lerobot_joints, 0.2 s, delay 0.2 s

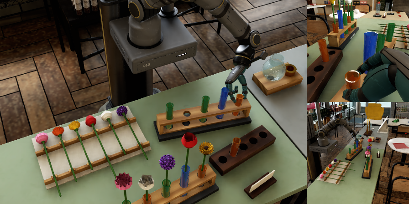R joints -18 43 30 102 97 -79 17, 502 177 104, 70 -1 -71, 1 -100 3, 17, tips 12 19 105, 12 60 106, 5 37 61. Torso joints 492. Base. Camera 1194 -455 1102, -60 26 -75, 40 92 0
{"j1.pos": -18.3, "j2.pos": 43.4, "j3.pos": 30.5, "j4.pos": 101.9, "j5.pos": 97.4, "j6.pos": -79.0, "j7.pos": 17.3, "grip.pos": 21, "thumb_x.pos": 12.1, "thumb_y.pos": 18.9, "thumb_z.pos": 105.0, "index_x.pos": 12.4, "index_y.pos": 59.8, "index_z.pos": 105.9, "middle_x.pos": 5.3, "middle_y.pos": 36.5, "middle_z.pos": 60.6, "t1.pos": 492.3, "forward.pos": 0.0, "left.pos": 0.0, "turn_left.pos": 0.0}

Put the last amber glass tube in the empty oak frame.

{"j1.pos": -17.7, "j2.pos": 38.3, "j3.pos": 32.4, "j4.pos": 106.1, "j5.pos": 100.1, "j6.pos": -80.0, "j7.pos": 17.0, "grip.pos": 25, "thumb_x.pos": 12.1, "thumb_y.pos": 16.0, "thumb_z.pos": 104.9, "index_x.pos": 12.4, "index_y.pos": 61.8, "index_z.pos": 105.4, "middle_x.pos": 5.3, "middle_y.pos": 36.6, "middle_z.pos": 62.2, "t1.pos": 492.3, "forward.pos": 0.1, "left.pos": 0.1, "turn_left.pos": 0.0}
